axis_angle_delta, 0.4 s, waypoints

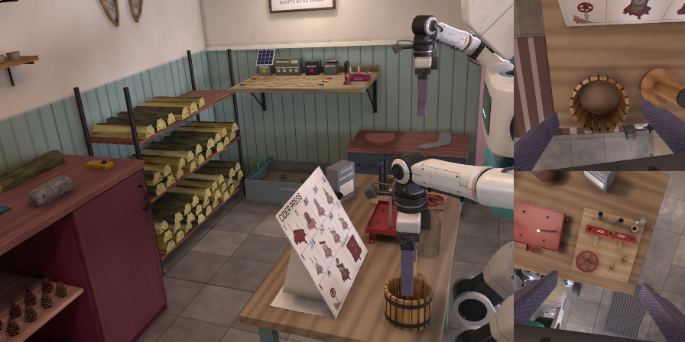R 310 -331 984, 0 0 -100, 0 -100 0, 128. L 313 347 774, 0 0 -100, 0 -100 0, 128. Base. Camera 266 1380 1445, 33 -87 -36, -94 -32 -9

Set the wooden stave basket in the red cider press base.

left position: 0.1 0.0 -6.4; rotation: 0.81 0.59 0.03 0.3
base: 0.0 0.0 0.0
